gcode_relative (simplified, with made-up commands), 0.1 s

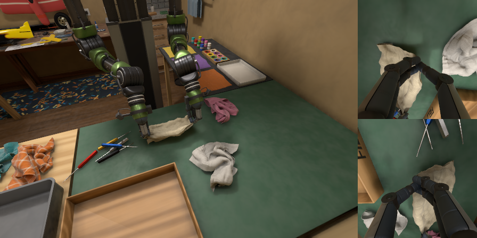R 519 -72 91, 6 0 -100, -100 1 -6, 0, tips 0 -1 143, 12 -2 146, -12 -1 146. L 514 149 91, 7 0 -100, 99 14 7, 0, tips 0 5 146, 12 -2 147, -12 -4 147. Base. Camera 986 -65 600, -68 21 -70, 32 95 -4

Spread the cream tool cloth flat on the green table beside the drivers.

T1 G91 G1 X-1.2 Y-0.6 Z17.2 A0.0 B-1.8 C0.0 S0.0
T2 G91 G1 X-0.4 Y1.3 Z16.9 A0.0 B-1.7 C0.0 S0.0
